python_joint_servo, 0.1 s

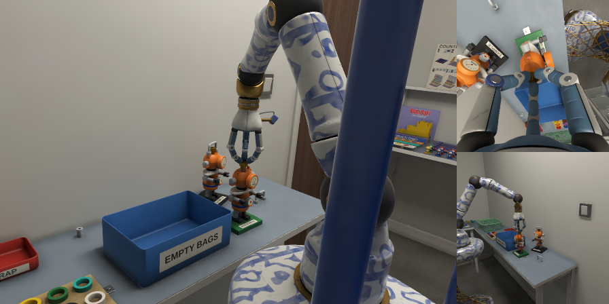R joints -16 26 -31 97 15 61 -168, 520 -63 1012, 0 -1 -100, -85 52 0, 12, tips 0 -13 144, 14 3 144, -12 9 144. Torso joints 538. Base. Camera -282 422 1305, 85 -45 -28, -46 -89 6
arm.servo_j([-0.284, 0.455, -0.548, 1.688, 0.258, 1.071, -2.936])
arm.gripper.move(0.012)
arm.move_thumb(0.000, -0.013, 0.144)
arm.move_index(0.014, 0.003, 0.144)
arm.move_middle(-0.012, 0.009, 0.144)
torso.move(0.538)
base.move(0.000, 0.000, 0.000)

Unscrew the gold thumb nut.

arm.servo_j([-0.286, 0.457, -0.546, 1.695, 0.259, 1.062, -2.934])
arm.gripper.move(0.013)
arm.move_thumb(0.000, -0.018, 0.145)
arm.move_index(0.014, 0.007, 0.145)
arm.move_middle(-0.015, 0.009, 0.144)
